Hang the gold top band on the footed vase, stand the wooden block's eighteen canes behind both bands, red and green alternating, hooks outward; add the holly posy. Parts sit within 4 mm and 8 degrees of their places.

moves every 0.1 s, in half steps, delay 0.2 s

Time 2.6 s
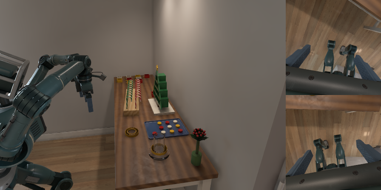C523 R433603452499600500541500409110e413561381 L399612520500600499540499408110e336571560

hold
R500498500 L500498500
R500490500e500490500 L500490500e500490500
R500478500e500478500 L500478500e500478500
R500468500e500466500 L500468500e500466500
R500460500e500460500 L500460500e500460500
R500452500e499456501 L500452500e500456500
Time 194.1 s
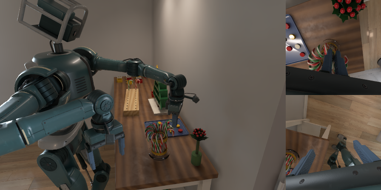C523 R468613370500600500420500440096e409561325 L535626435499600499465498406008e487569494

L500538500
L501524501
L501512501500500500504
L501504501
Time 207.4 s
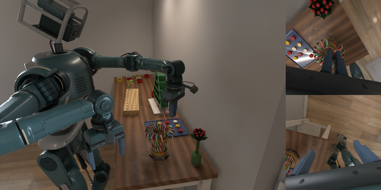C523 R468613370500600500420500440096e409561325 L531608430499600499435499424008e486560490

L501570501
L501572501
L500572500
L500564500
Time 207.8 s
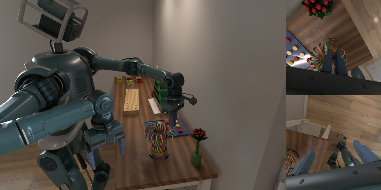C523 R468613370500600500420500440096e409561325 L531622430499600499435499424008e486567490

L501552501
L501538501
L500524500
L500512500500500500504
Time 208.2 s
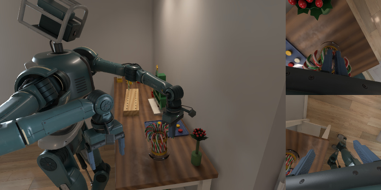C523 R468613370500600500420500440096e409561325 L531634430499600499435499424008e485573489

L500504500
hold
hold
hold
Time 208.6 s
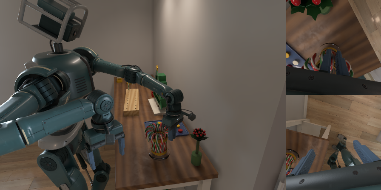C523 R468613370500600500420500440096e409561325 L531637430499600499435499424012e485574489

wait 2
L500492500
L500480500
L500458503500498500500
L496440510500492500500
L484440530500472500500
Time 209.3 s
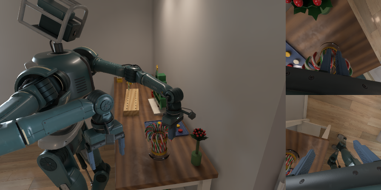C523 R468613370500600500420500440096e409561325 L531632430499600499435499424012e486572490

L472452557500446500500
L459474583500422500500
L449490602500404500503e511514636
L444500613499394501500e499522640
